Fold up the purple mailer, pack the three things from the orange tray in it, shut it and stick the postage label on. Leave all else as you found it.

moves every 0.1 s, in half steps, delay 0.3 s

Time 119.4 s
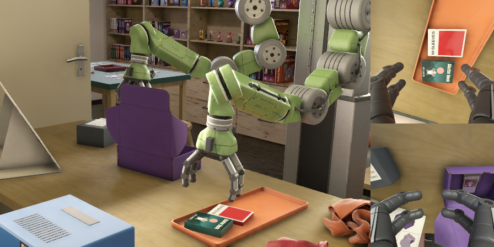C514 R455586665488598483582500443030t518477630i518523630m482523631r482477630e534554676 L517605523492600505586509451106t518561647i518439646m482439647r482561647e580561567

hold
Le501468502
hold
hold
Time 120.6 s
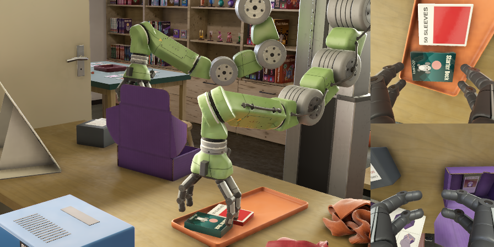C514 R455586665488598483582500443030t518477630i518523630m482523631r482477630e534554676 L515618516497600503587504451104t518560647i518440646m482440647r482560647e576561564

L503518501
hold
hold
Li500498500
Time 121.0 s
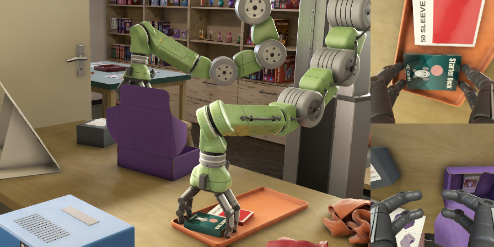C514 R455586665488598483582500443030t518477630i518523630m482523631r482477630e534554676 L514624516496600502587504451103t518560647i518441647m482440647r482561646e576562564

Lt500498500i500502500m500503500r500496501
Lt500495500i500505500m500505500r500494501
Lm500505500
Lt500495500i500505500m500505500r500494500
Li500505500m500505500r500494500
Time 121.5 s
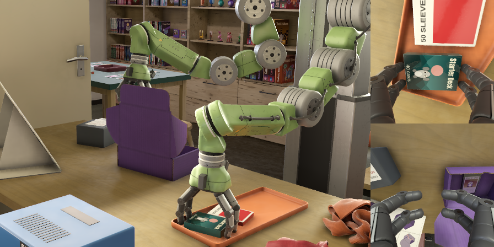C514 R455586666488598483582500443030t518477630i518523630m482523631r482477630e534554676 L514624516497600501587503451103t518560647i518441647m482440647r482561646e576562564

Li500505500m500505500r500493501
Lt500500501i500501500m500505500r500492501
Li500499500m500501500
hold
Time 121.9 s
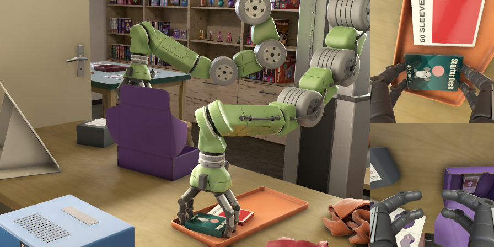C514 R455586665488598483582500443030t518477630i518523630m482523631r482477630e534554676 L515624516497600501587503451095t518557646i518447647m482446647r482559646e576562564

Lt500495500i500506500m500506500
Lt500490500i500514500m500514500r500486501
Lt500485500i500521499m500521499r500479501
L503502503i500519500m500520500
